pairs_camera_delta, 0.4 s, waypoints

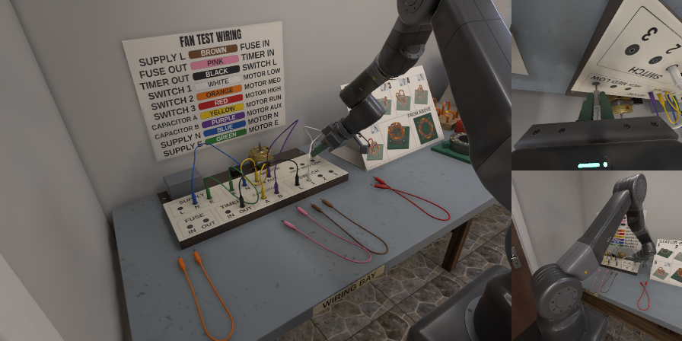R 206 -64 985, -54 47 69, -51 46 -72, 11. Base. Camera 1335, -9 -87 -49

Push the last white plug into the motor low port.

position x=+1 y=+15 z=+9 rotation rx=+0.0 ry=+0.1 rz=-0.2 grip=-11 | base forward=+0 left=+0 turn_left=+0.0
